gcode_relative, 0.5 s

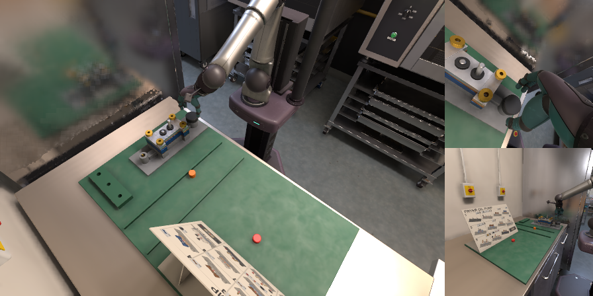R 381 -105 131, 0 0 -100, 6 -100 0, 64, tips 14 7 125, 24 86 126, 6 86 126, -10 41 63, -22 40 56. Base. Camera 849 449 817, -47 -38 -79, -65 76 2

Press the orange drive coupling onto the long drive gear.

G91 G1 X73.0 Y72.7 Z-5.6 A0.2 B-0.4 C38.2 S64.2
M100 (ring) 0.0 -0.5 1.6
M100 (little) -0.1 1.0 1.8
